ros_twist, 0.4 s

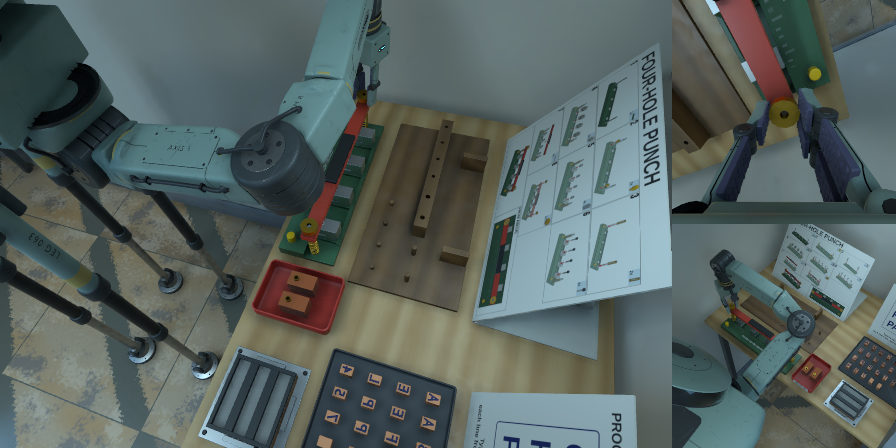R 626 282 110, 0 0 -100, -85 53 0, 28. Base. Camera 729 -376 687, -15 50 -85, 98 18 -7

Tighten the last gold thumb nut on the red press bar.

twist: {linear: {x: 0.000, y: 0.000, z: 0.000}, angular: {x: 0.00, y: 0.00, z: -0.37}}
gripper: {position: 0.009}
cmd_vel: {linear: {x: 0.000, y: 0.000}, angular: {z: 0.000}}
